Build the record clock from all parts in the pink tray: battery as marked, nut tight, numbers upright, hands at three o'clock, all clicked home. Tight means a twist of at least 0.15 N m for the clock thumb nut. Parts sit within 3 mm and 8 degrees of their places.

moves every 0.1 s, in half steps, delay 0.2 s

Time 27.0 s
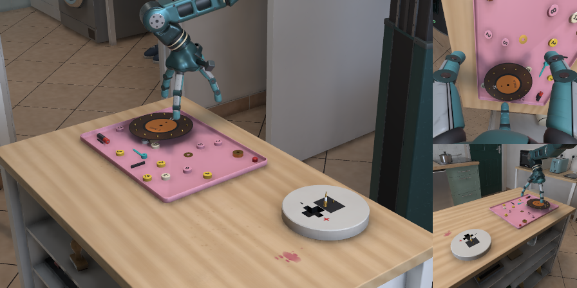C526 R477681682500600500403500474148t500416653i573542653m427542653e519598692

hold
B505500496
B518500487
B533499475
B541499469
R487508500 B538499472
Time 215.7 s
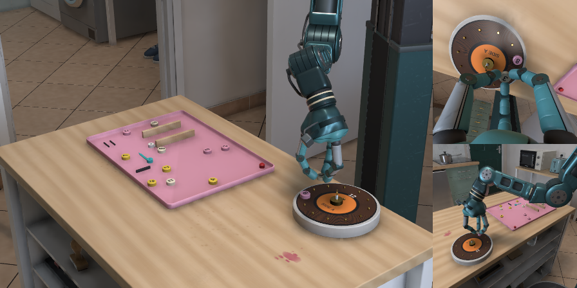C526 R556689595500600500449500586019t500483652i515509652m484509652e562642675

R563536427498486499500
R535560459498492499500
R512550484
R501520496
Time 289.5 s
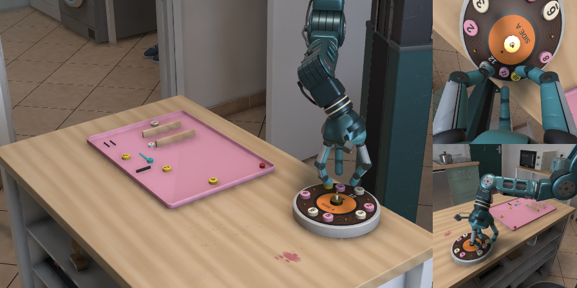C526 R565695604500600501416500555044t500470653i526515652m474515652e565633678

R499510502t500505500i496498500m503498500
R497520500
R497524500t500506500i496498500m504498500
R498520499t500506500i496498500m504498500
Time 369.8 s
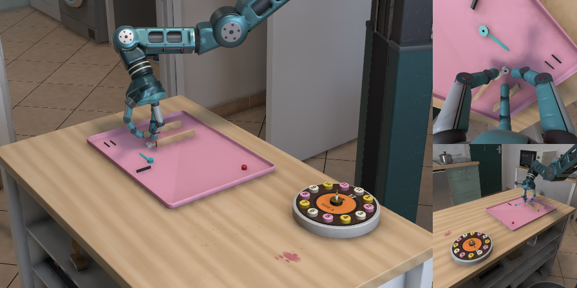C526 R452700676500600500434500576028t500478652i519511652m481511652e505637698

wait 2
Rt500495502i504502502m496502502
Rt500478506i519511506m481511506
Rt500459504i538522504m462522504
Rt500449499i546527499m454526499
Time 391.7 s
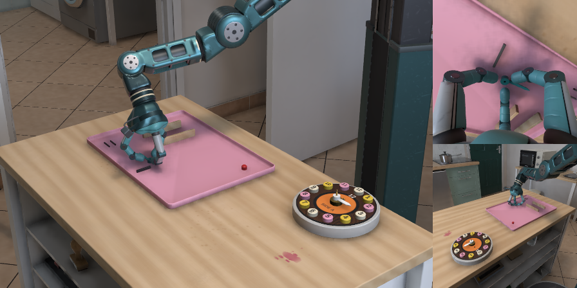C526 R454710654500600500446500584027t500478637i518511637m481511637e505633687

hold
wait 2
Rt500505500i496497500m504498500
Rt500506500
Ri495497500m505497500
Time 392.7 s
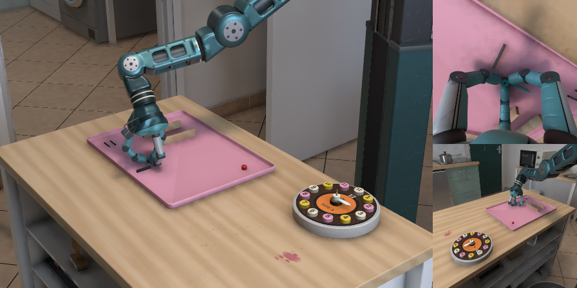C526 R454711654500600500446500584014t500485637i513507637m487508637e504633687

Rt500502497i495497495m505497495
R500502500i494497494
Ri495497496
hold
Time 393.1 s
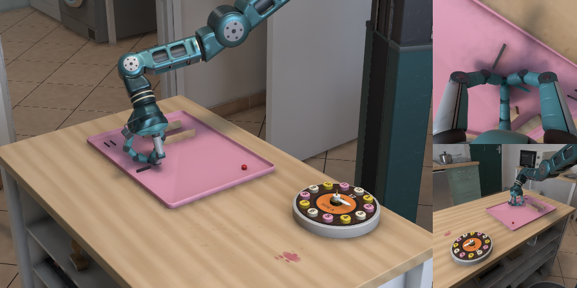C526 R454711654500600500446500584011t500485636i511507636m488507636e504633687

hold
R500494500
R500488500499500502500
R500478500496500509500
R502472501493500517500
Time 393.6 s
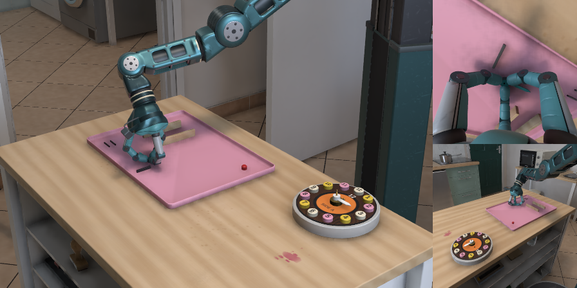C526 R454710654500600500446500584011t500485636i511507636m488507636e505633687

R503468502491498523500
R506458502488484533500
R507446500488464543500
R511440498494446552500
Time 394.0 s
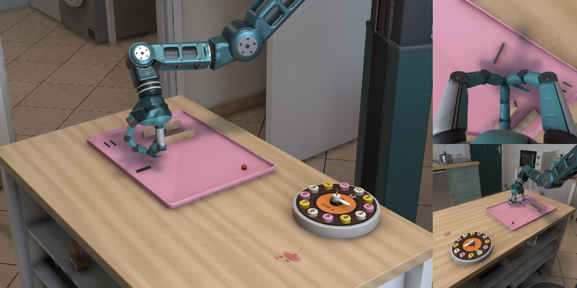C526 R454703654484598493443496582011t500485636i511507636m488507636e516647691

R512442497502434558500
R520450493509430562500
R525458489515430563500
R532466484523432564500
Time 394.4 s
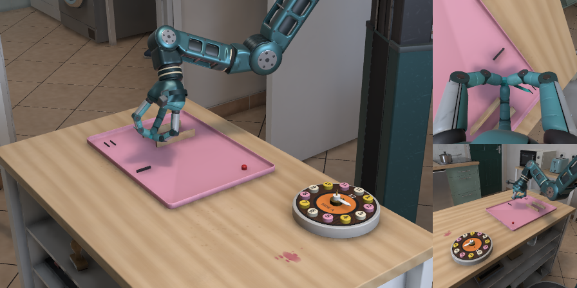C526 R456691653453585478420469552011t500485636i511507636m488507636e529656694

R537474480529432561500
R542484476536432556500
R543492475544434552500
R546496472550434547500
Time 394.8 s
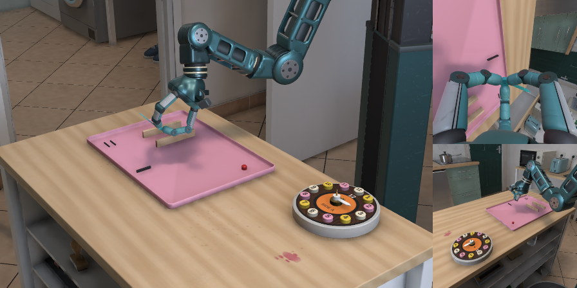C526 R463685649434566464429430503011t500485636i511507636m488507636e543663695

R549498471555434540500
R550500470558434535500
R551500468561434532500
R554502467561432528500
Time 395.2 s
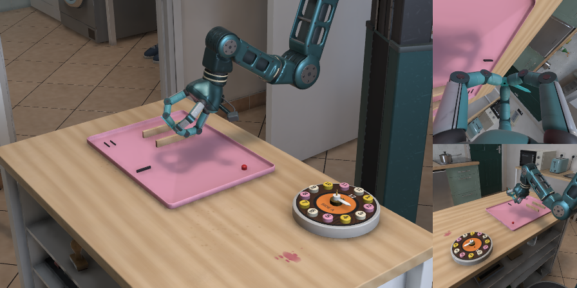C526 R472684643434561456463423448011t500485636i511507636m488507636e552666694

R554504467562430523500
R554506467563430516500
R555508466564430507500
R554508463562428501500
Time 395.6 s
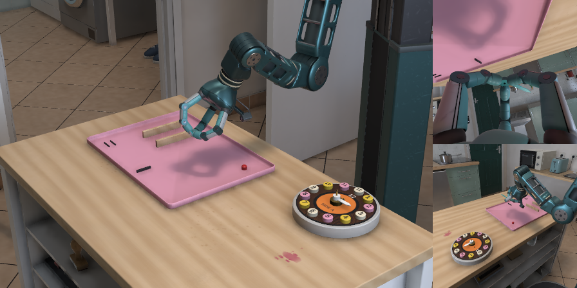C526 R482685637443568454504447415011t500485636i511507636m488507636e556666692

R556510461561426495500
R558512461557424490500
R560514459554422487500
R561516458552422483500
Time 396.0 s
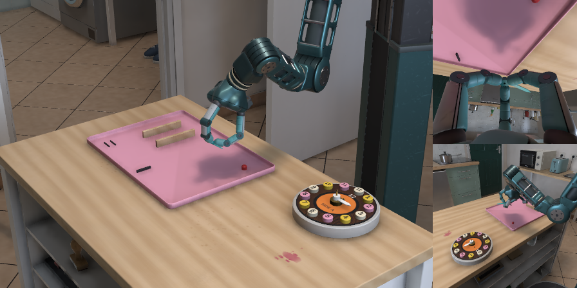C526 R496688629468589466555489418011t500485636i511507636m488507636e556664684

R565518456551422481500
R572516453547420480500
R580514449539416481500
R594508443524414488500
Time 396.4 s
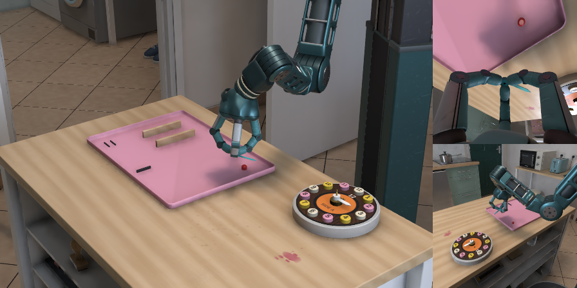C526 R508691622490599487588502452011t500485636i511507636m488507636e555661676

R606504437511412495500i496497497m504496497
R616502434501418498500i496497497m504496497
R617500432498426499500i496497497m504496497
R618498430498438499500i496496497m504496497
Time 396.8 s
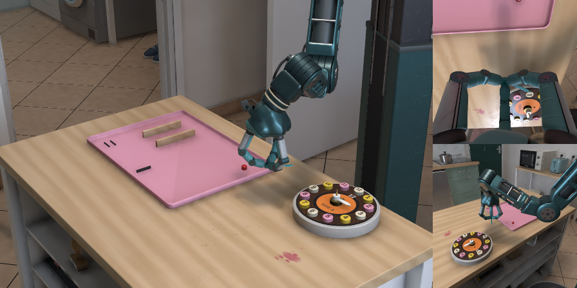C526 R528693610500600501599500511011t500486636i511507636m488507636e560660671

R617500429498448499500i496496497m504496497
R605506438498462499500i496496497m504496497
R588512448498472499500i496496497m504496497
R555510469498484499500i496496497m504496497
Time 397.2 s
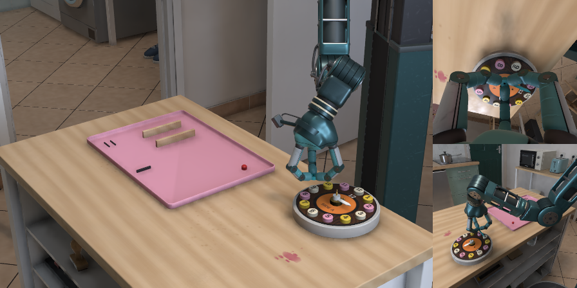C526 R552693596500600501586500551011t500486636i511507636m488507636e569658667

R522504487i496496497m504496497
Ri496496497m504496497
Ri496496497m504496497
Ri496496497m504496497
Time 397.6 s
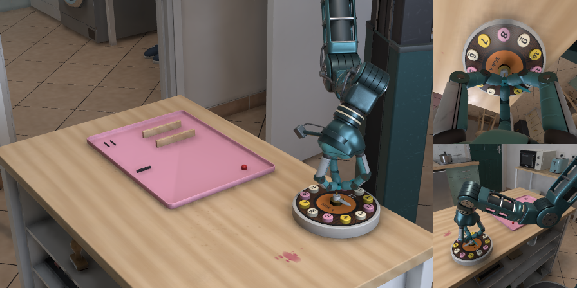C526 R562694590500600500580500559011t500486636i511507636m488507636e573656663

Ri496496497m504496497
R500502500500502500500t500504498i493495495m506494495
R497504500500506500500t500507496i490493492m510492492
R497506500500508500500t500507495i489492491m510492491
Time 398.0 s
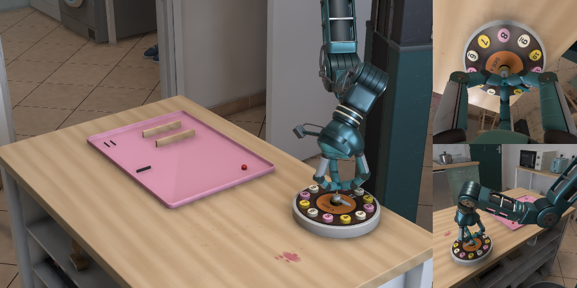C526 R562695590500600500581500559011t500486636i511507636m488507636e573657663

R497508500i489492491m511492491
R500510500i489492491m511492491
R500512500i489492491m511492491
R500512500i489492491m511492491
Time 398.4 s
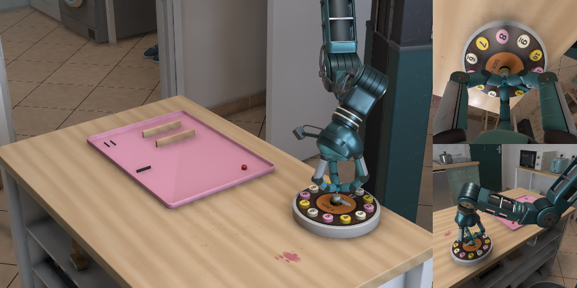C526 R561696590500600500583500556011t500486635i511506636m488507636e573656663

R499510502i489492491m511492491
R499508502i489492491m511492491
Rt500507496i489492491m511492491
R500502500i489492491m511492491
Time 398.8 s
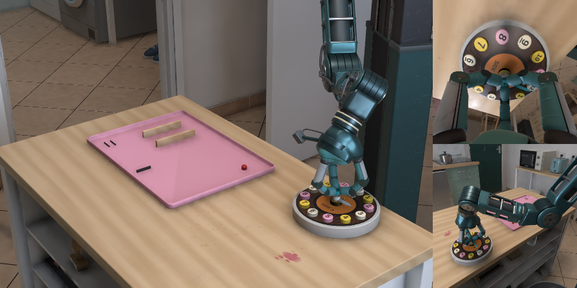C526 R561698590500600500583500556011t500486635i511506636m488507636e573657664

Ri489492491m511492491
Ri489492491m511492491
R500500500t500504498i493495495m507495495
R500502500t500501499i499499499m501499499
Rt500499500i501500500m499500500
Rt500498500i501501500m499501500
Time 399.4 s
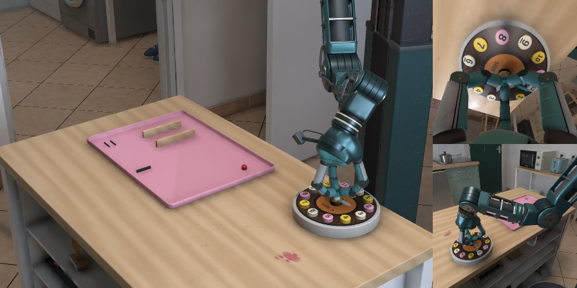C526 R561699590500600500583500556011t500486636i511506636m488507636e573657664

R500496500t500498500i502501500m498501500
R500488500t500498500
R500482500t500498500i502501500m498501500
Rt500499500i502501500
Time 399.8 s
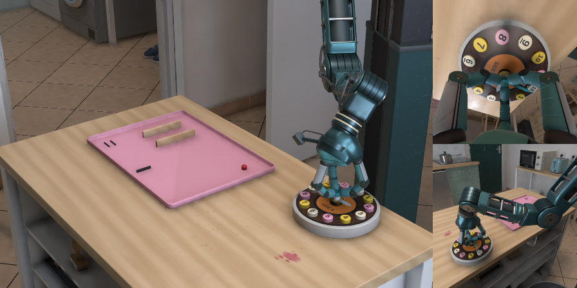C526 R561699590500600500583500556015t500484636i513507637m486508636e573657664

hold
hold
R501498498t500501501i498499500m501499500
Ri499499499
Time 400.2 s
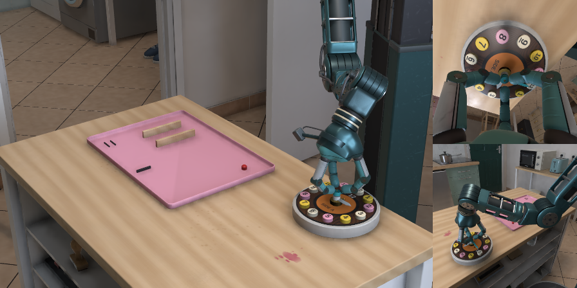C526 R561697590500600500583500556019t500482636i515509637m484509636e573657664

Rt500507496i491495493m509495494
R500502500t500502500i498499500m502499500
R500510500t500504498i495497497m505497497
R500520503t500512492i485492488m515491488
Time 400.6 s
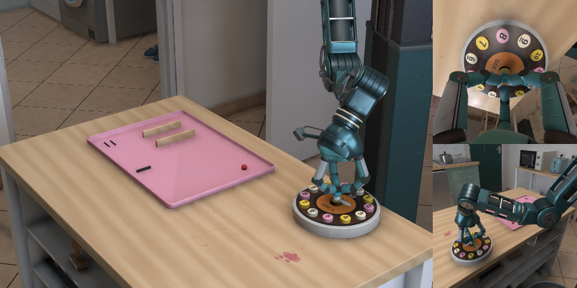C526 R561696590500600500583500556009t500487634i510506633m489506634e573656663

R501528508t500501500i498499500m502499500
R500532510t500506497i491495495m509495494
R501536513t500495506i504503506m496502505
R502540514t500494507m495503506
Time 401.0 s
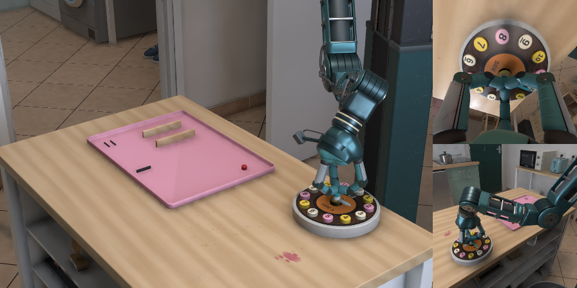C526 R561699590500600499583501556000t500492632i507504631m493504632e573657664

R501536513t500493508m494503507
R502528511t500492509m493504508
R501514506t500491509m492505508
R500500500t500490510m491505509
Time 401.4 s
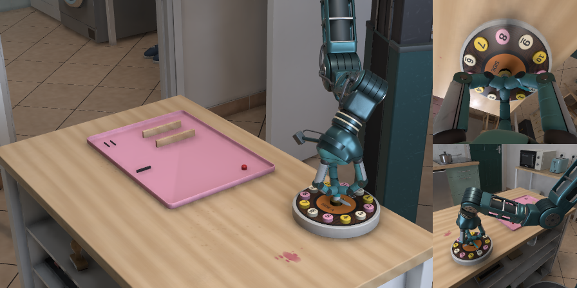C526 R561699590500600497583502556000t500491632i507504632m493504632e573657665

R498490499t500490509m491505508
R498486496t500490508m492504507
R498490499t500493505m499501501
Rt500502498m504498497
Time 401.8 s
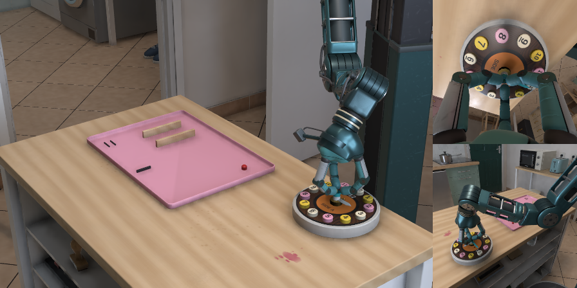C526 R561697590500600500583500556013t500484640i510506637m485508640e573657664

Rt500506495m505497496
R500498500t500506495m504498497
Rm502499498
hold
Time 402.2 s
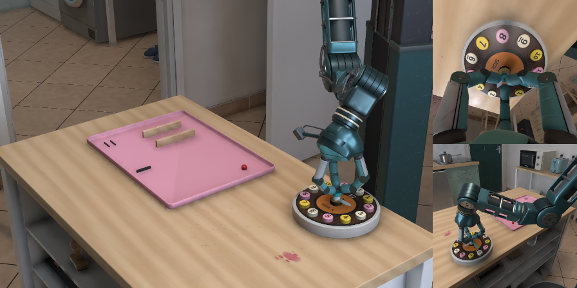C526 R561696590500600500583500556011t500485639i511506637m488507638e573656663

Rt500501499
R500500497
hold
hold
